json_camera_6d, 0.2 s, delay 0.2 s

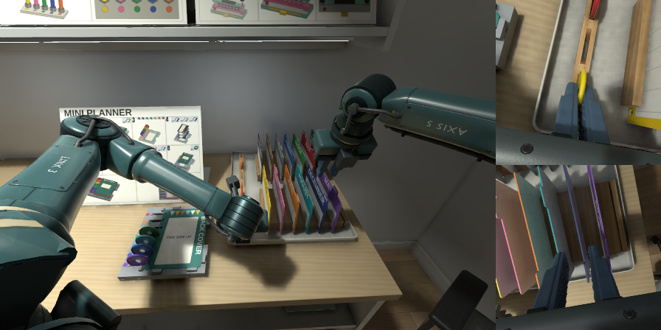R 190 14 508, -1 58 82, 100 -3 3, 23. L -14 159 564, -2 33 94, 100 -2 3, 4. Base. Head 28 35. Camera 491, 0 -82 -57
{"right": {"position": [0.190, 0.014, 0.508], "rotation": [-0.036, -0.818, 0.575, 0.999, -0.026, 0.025], "gripper": 0.023}, "left": {"position": [-0.014, 0.159, 0.564], "rotation": [-0.026, -0.945, 0.326, 0.999, -0.018, 0.028], "gripper": 0.004}, "base": [0.000, 0.000, 0.000], "head": [0.488, 0.612]}

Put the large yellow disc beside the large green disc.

{"right": {"position": [0.190, 0.014, 0.508], "rotation": [-0.036, -0.818, 0.575, 0.999, -0.026, 0.025], "gripper": 0.023}, "left": {"position": [-0.014, 0.139, 0.550], "rotation": [-0.026, -0.945, 0.326, 0.999, -0.019, 0.026], "gripper": 0.000}, "base": [0.000, 0.000, 0.000], "head": [0.486, 0.613]}
